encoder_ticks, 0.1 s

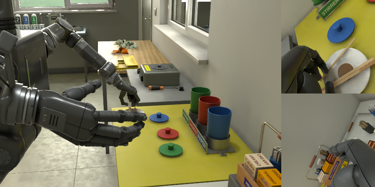R joints 1 54 56 115 -94 78 -90, 382 -468 461, 64 76 -8, 70 -63 -34, 96, tips 15 -12 123, 21 106 124, 4 106 125, -13 107 122, -28 104 102. L joints 24 95 -65 101 53 -12 40, 354 526 44, 4 1 -100, -100 -2 -4, 7, tips 17 -31 107, 18 -63 108, 6 -43 74, -10 -40 66, -21 -39 59. Torso joints 342. Base. Camera 433 -979 662, -2 94 -34, 100 1 0
2063,2659,2689,3356,975,2938,1026,96,15,-12,123,21,106,124,4,106,125,-13,107,122,-28,104,102,2323,3131,1308,3198,2653,1915,2506,7,17,-31,107,18,-63,108,6,-43,74,-10,-40,66,-21,-39,59,342,0,0,2048

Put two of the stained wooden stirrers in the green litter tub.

2063,2659,2689,3356,975,2938,1026,96,15,-12,123,21,106,124,4,106,125,-13,107,122,-28,104,102,2324,3128,1310,3198,2652,1910,2506,7,17,-31,107,17,-63,108,6,-43,74,-10,-40,66,-21,-39,60,342,0,0,2048
